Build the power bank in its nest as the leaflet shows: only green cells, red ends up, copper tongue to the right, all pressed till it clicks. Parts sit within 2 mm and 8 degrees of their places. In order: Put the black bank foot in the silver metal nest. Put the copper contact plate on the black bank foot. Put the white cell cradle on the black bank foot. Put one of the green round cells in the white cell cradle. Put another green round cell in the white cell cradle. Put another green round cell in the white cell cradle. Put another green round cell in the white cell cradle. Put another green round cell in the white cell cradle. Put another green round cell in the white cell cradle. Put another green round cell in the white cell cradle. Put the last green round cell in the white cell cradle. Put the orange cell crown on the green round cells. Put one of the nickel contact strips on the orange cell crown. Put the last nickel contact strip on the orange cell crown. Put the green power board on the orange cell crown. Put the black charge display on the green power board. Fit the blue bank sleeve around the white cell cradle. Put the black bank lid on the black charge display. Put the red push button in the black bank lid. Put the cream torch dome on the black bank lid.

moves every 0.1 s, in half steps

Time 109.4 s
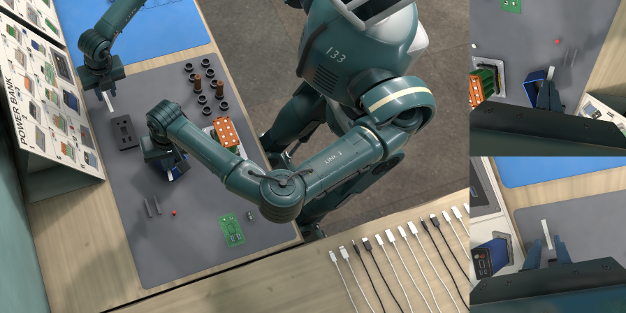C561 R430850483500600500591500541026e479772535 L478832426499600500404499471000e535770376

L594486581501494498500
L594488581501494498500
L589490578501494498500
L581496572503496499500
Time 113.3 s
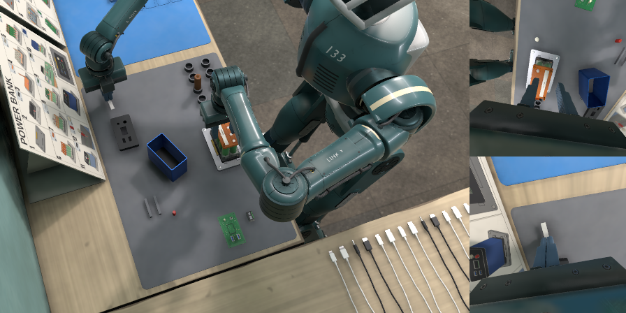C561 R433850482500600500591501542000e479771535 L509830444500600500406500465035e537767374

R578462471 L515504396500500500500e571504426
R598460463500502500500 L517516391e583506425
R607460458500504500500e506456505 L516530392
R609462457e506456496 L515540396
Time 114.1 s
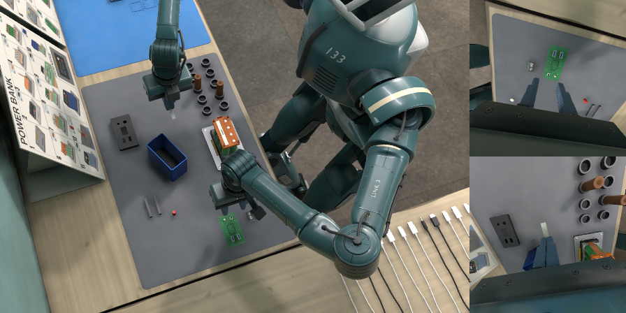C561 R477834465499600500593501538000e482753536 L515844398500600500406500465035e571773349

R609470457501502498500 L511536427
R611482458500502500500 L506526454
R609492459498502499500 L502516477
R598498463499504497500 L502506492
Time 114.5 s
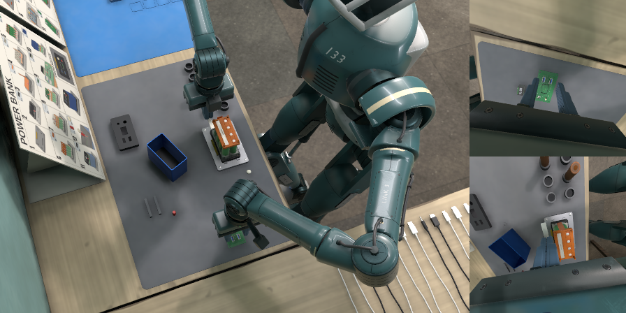C561 R502829456499600500593501536000e484748524 L517850387500600500406500465035e579776347

R574504471
R544512481 L499500502
R521516493
R505508498500500500500
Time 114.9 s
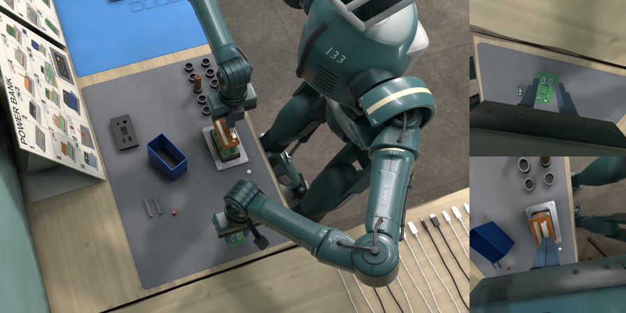C561 R513831452500600500594500535000e485748515 L517850387500600500406500465035e579776347

R500502500
hold
hold
hold
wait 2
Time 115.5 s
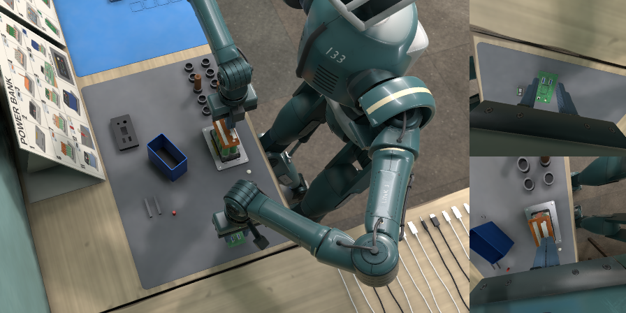C561 R513832452500600500594500535000e485748515 L517850387500600500406500465035e579776347

R500510500 L500512504
R500518500500502500500e501502494 L498524508
R500518500 L499530506
R500514500 L501528503
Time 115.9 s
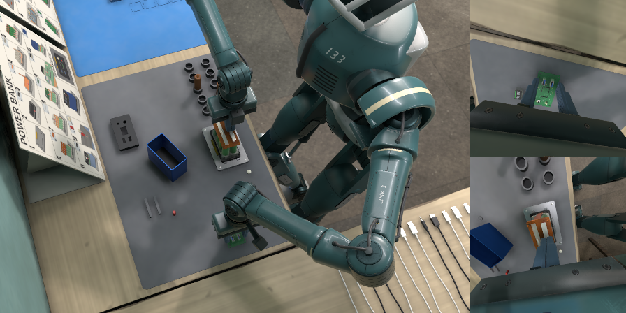C561 R513835452500600500594500534000e485748514 L517855388500600500406500465035e577778347

R500514500 L500516500
R500514500
hold
hold
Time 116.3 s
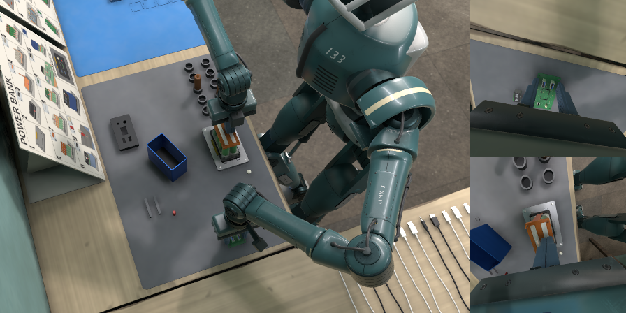C561 R513837452500600500594500534000e485750513 L517856388500600500406500465035e577778348

hold
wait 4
R500500500500500500515 L500500500500500500477
hold
hold
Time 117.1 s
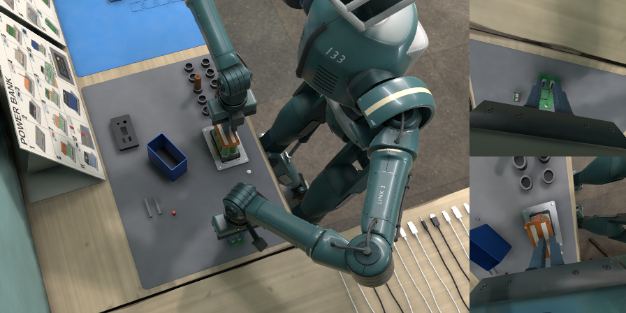C561 R513837452500600500594500534014e485750513 L517856388500600500406500465022e577778348

hold
hold
hold
R499490502
R496470503
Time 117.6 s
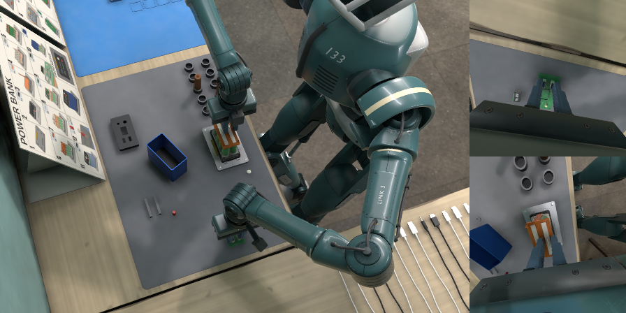C561 R513835452500600500594500534015e485749514 L517856388500600500406500465021e577778348

R481462513
R457472530
R433486547 L499490502
R410498563 L498470504
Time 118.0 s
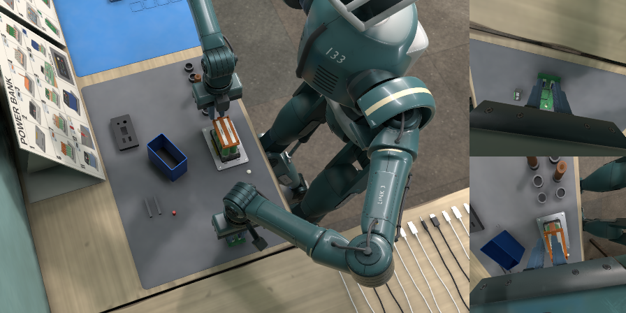C561 R501830460500600500594500534015e484747525 L517854388500600500406500465021e577778348

R397510570e496514591 L493452519
R396524572e499520580 L485444544
R399534571 L478442569
R401540572 L473440584
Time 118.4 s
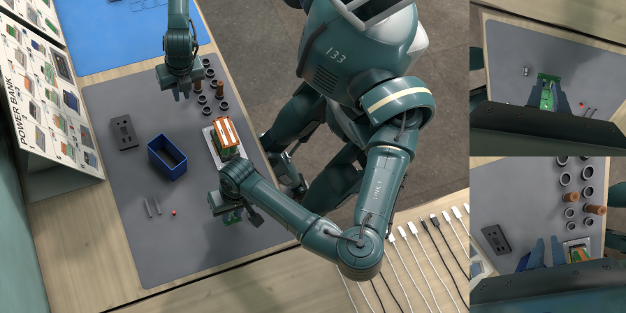C561 R478836476500600499594500534015e484752544 L513842400500600500406500465021e571774349

R401540572502502501500 L468438593e421472535
R402540570 L467438595e420468541
R401538568 L468450598e417470553
R403538569 L466468603
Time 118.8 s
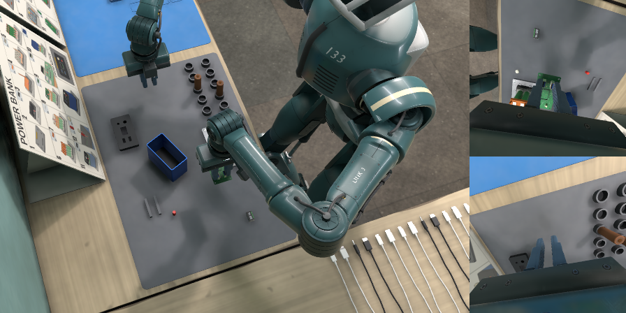C561 R456844491500600500594500533015e484760554 L507830421500600499406500465021e553768359

R415534561 L465482605
R439524544 L468492598
R466512524 L477502575
L487508545
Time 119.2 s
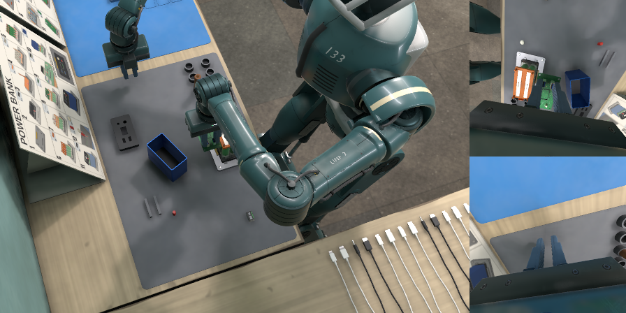C561 R445849500500600500594500533015e484765556 L501829440500600499406500465021e537767373

R498498499 L494510522
hold
hold
hold
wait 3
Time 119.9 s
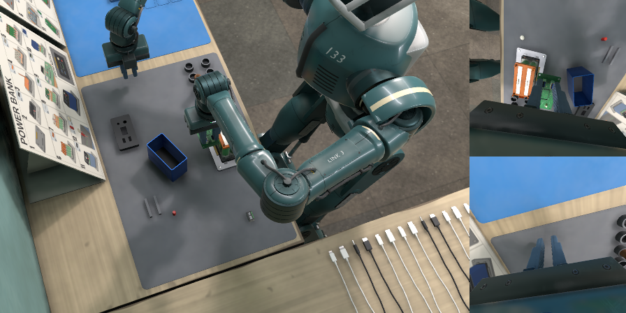C561 R445849499500600500594500533015e484765556 L500830442500600500406500465021e536768375

hold
L514502507
L531506513
L545508517
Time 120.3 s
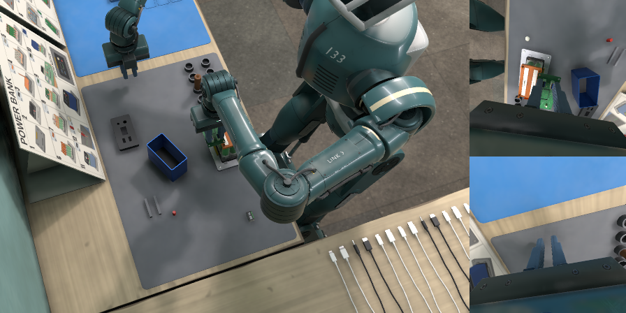C561 R445849499500600500594500533015e484765556 L505831444500600500406500465021e536768375

L549508519
L541510515
L528512511501502498500
L513514506
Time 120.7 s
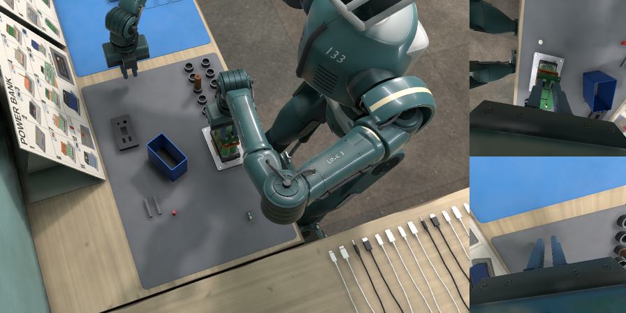C561 R445848499500600500594500533015e484765556 L513833447500600500406500466021e536769375

L505518503
L503522499
L503524499
L501522498500500500500
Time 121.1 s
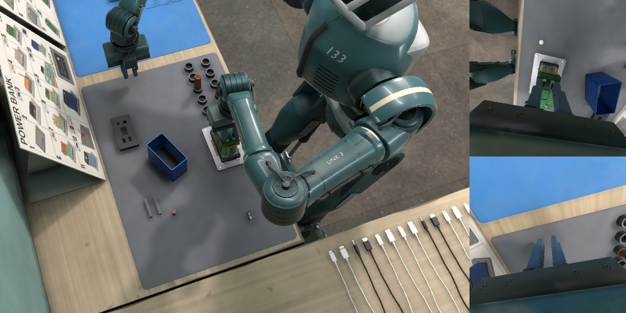C561 R445848499500600500594500533015e484764556 L513835447500600500406500466021e536770375

hold
hold
R498502499 L503518499
L500510500
L500502500
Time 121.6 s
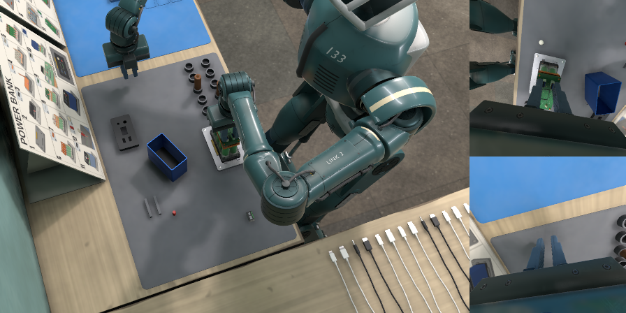C561 R445849499500600500594500533015e484765556 L513835446500600500406500466021e535770375

L499500502
hold
L500500500
hold
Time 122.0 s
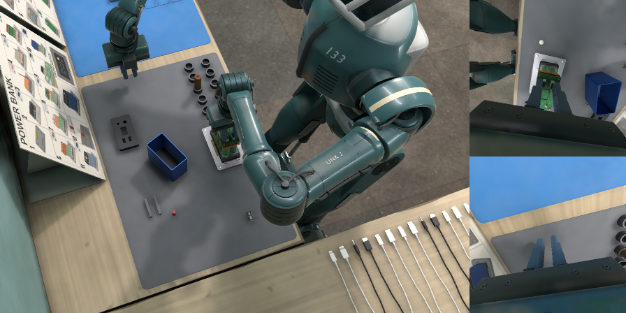C561 R445849499500600500594500533015e484765556 L513835447500600500406500466021e535770375

hold
L500500500500500500511
hold
hold
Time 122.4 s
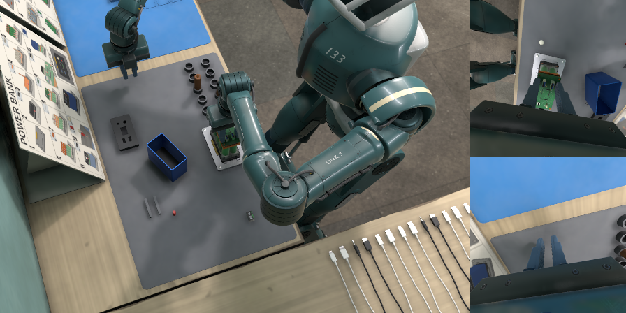C561 R445849499500600500594500533015e484765556 L513835447500600500406500466032e535770375

hold
L500496500
L501480498
L502464492
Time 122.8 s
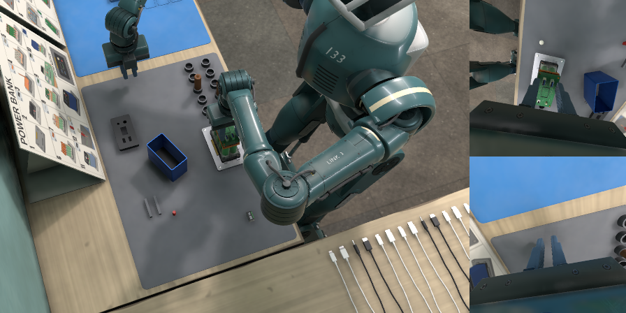C561 R445849499500600500594500533015e484765556 L513832446500600500406500466032e536769375

L510466469e526476470
L517478442e545480453
L525498416
L530520401
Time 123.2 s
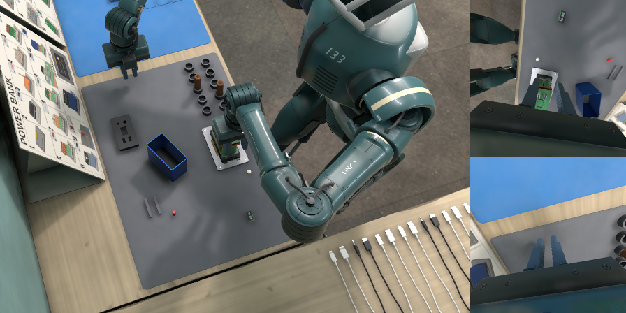C561 R445849499500600500594500533015e484765556 L517829432500600500406500466032e545766365

L533546400
L532568402
L529574407498498499500
L526570413
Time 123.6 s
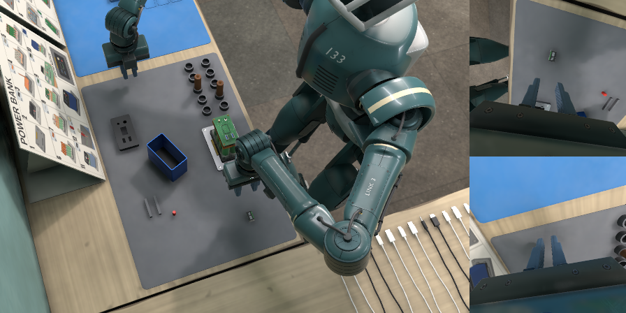C561 R445849499500600500594500533015e484765556 L524844411500600500406500465032e565773352

L522556431
L515536454e539508488
L506516478e519498493
hold
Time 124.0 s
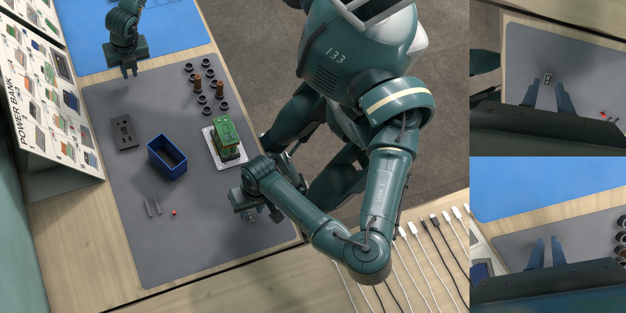C561 R445849499500600500594500533015e484765556 L526850402500600500406500465032e575776348

L500500500
hold
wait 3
L502512501
L502524501
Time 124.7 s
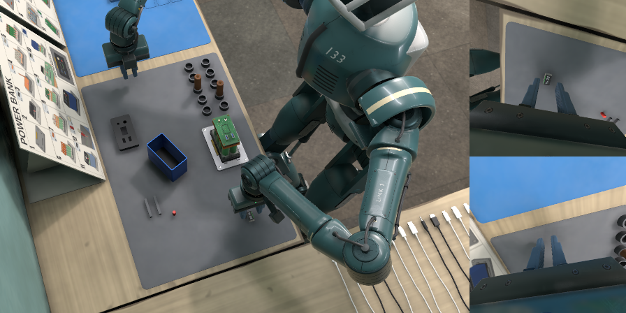C561 R445849499500600500594500533015e484765556 L526851402500600500406500465032e575777348

L503528499
L500524500
L500516500
L500506500
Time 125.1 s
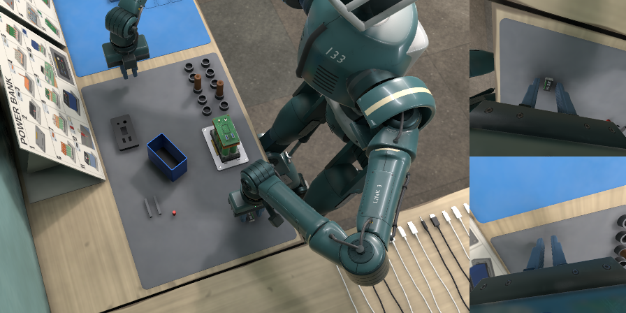C561 R445849499500600500594500533015e484765556 L526856402500600500406500465032e574779348

hold
hold
L500498500500498500475
hold
L500500500500500500500
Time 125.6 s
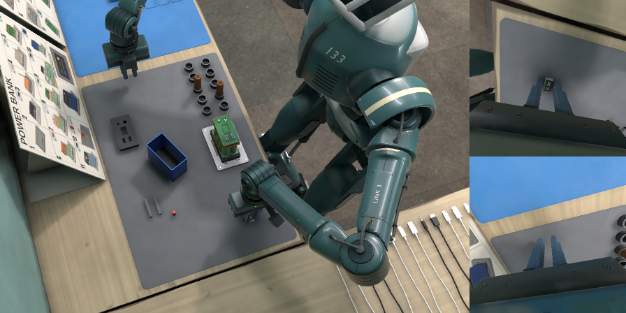C561 R445849499500600500594500533015e484765556 L527856402500600500407500464019e574779348

hold
hold
hold
L498488504
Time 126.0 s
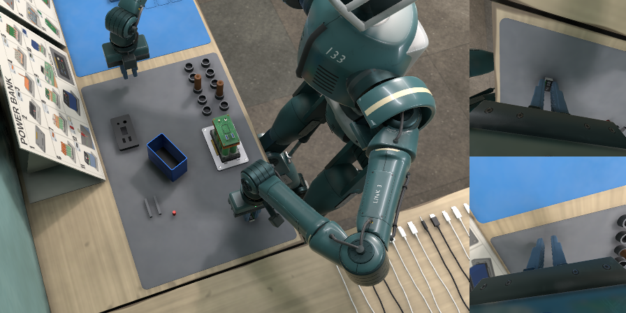C561 R445849499500600500594500533015e484765556 L527856402500600500407500464013e574779348

L497468507
L491448529
L483438558
Re500498500 L473432580e423468532
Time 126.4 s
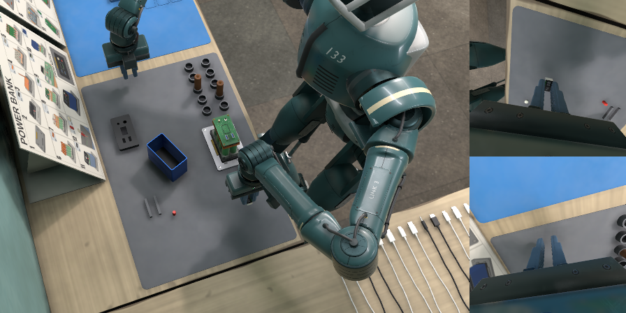C561 R445849499500600500594500533015e484765556 L524844411500600500407500464013e569776350

L466428593e407462546
L467428595e411466550
L470434590502500501500e422466556
L470448590
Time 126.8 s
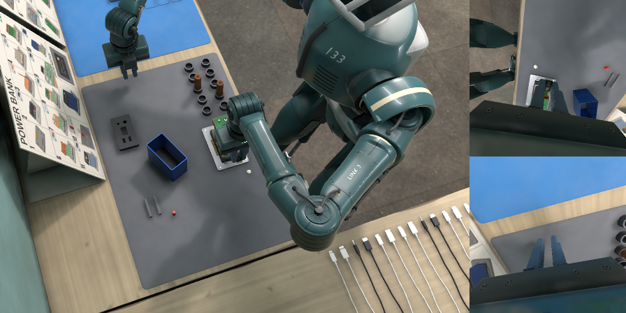C561 R445849499500600500594500533015e484765556 L517829432500600500407500464013e549767361

L468474593
L468492598
L468500598
L473504578
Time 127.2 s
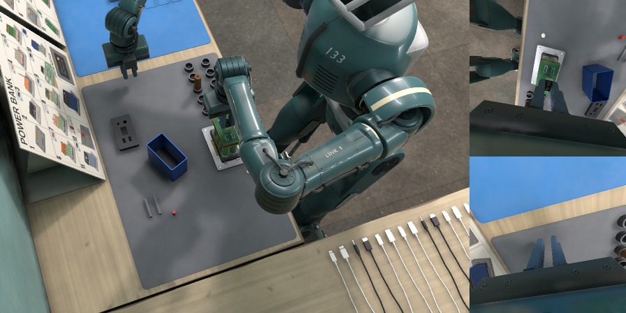C561 R445849499500600500594500533015e484765556 L510827453500600500407500464013e533766379

L485512546
L492514521
L497508505
hold
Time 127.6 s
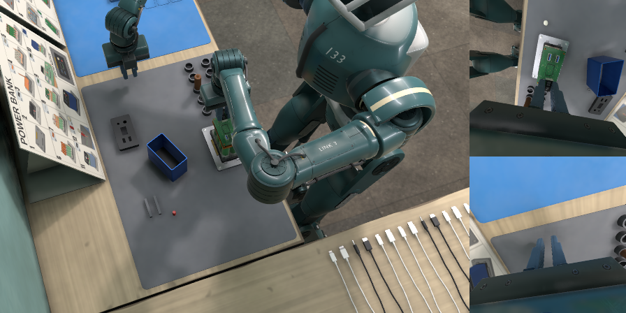C561 R445849499500600500594500533015e484765556 L509829457500600500407500464013e529767385

L500502500
hold
L500500500
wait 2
L504510487500502500500
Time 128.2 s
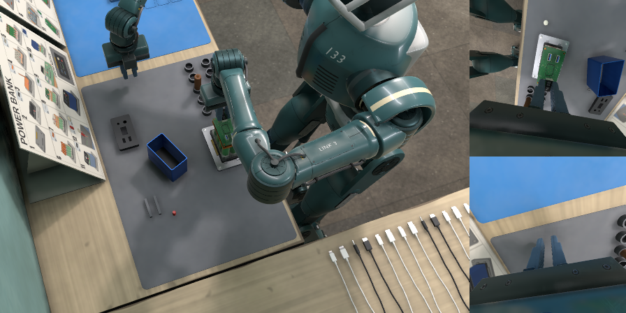C561 R445849499500600500594500533015e484765556 L509829457500600500407500464013e529767385

L509520478
L508522479
L506518487
L503514493
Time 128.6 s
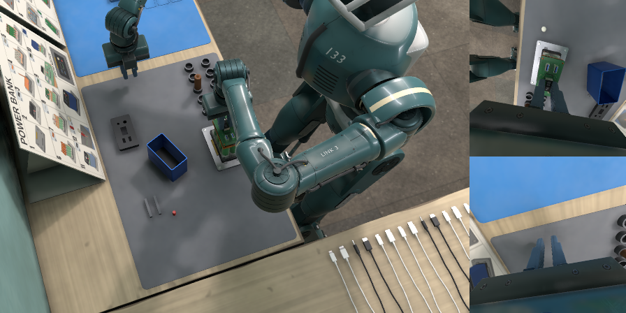C561 R445849499500600500594500533015e484765556 L510833453500600500406500465013e531769381

L503512495
L504514497
L503518499
L503520499
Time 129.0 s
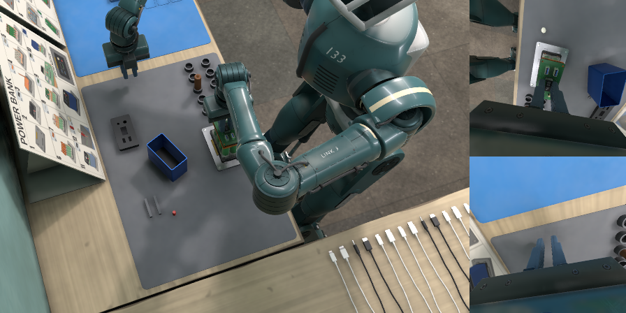C561 R445848499500600500594500533015e484765556 L511835453499600500406499465013e532770380

hold
L503518499
hold
L503510499
L500504500
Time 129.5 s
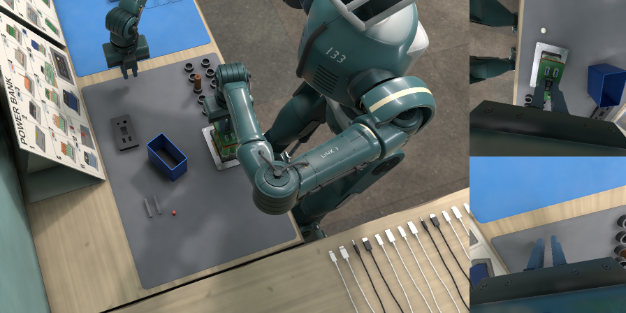C561 R445849499500600500594500533015e484765556 L511835453499600500406500465013e532770380

L500502500
hold
hold
hold
L500502500500500500540
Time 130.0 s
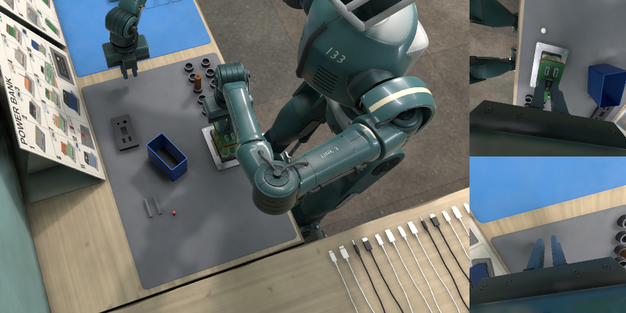C561 R445849499500600500594500533015e484765556 L511835453500600500406500465014e532770381

L500502500500500500540
L500500500500500500540
L502500501500500500537
hold
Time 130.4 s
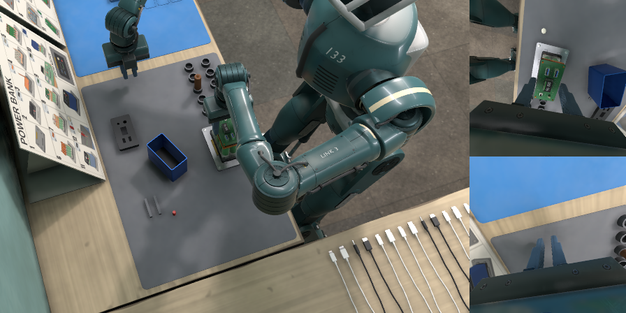C561 R445849499500600500594500533015e484765556 L511835453500600500406500465050e532770381

hold
hold
hold
L498490499
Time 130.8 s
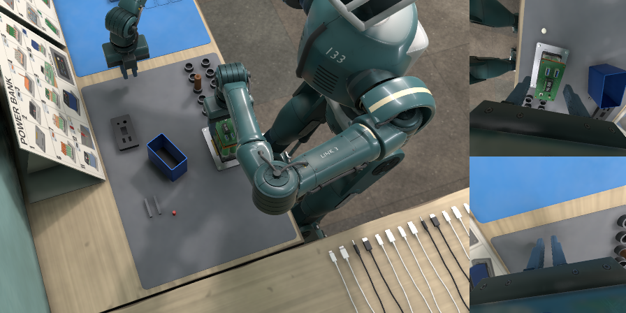C561 R445849499500600500594500533015e484765556 L511835453500600500406500465065e532770381

L498472499
L489464495500496500500
L473470487500490500500
L447480477500484500500e504484497
